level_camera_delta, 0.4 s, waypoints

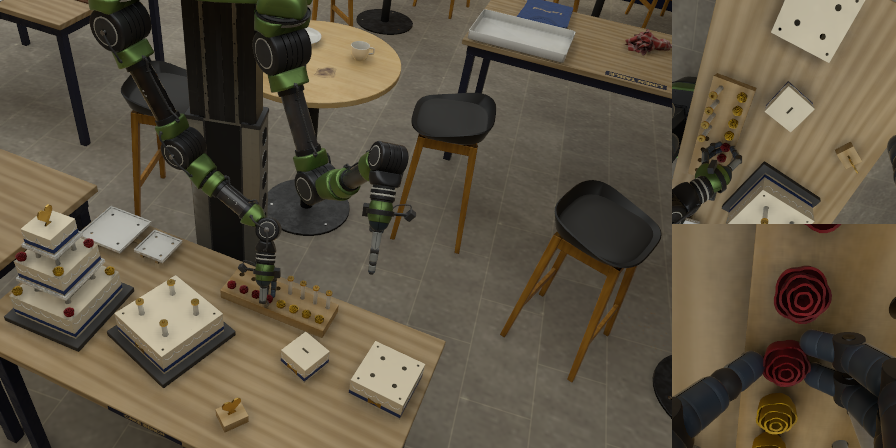R -100 1519 1360, 7 100 -1, 16 0 99, 22, tips 0 -21 145, 12 18 146, -12 19 146. L 179 1099 1170, 0 100 0, -13 0 -99, 126, tips 0 75 145, 12 -74 147, -12 -74 147. Base. Camera 2293, 5 66 75, 100 -7 0

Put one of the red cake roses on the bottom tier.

R498471499500500500485t500507498i500495499m500494499 L500500500500500500500 B500500500
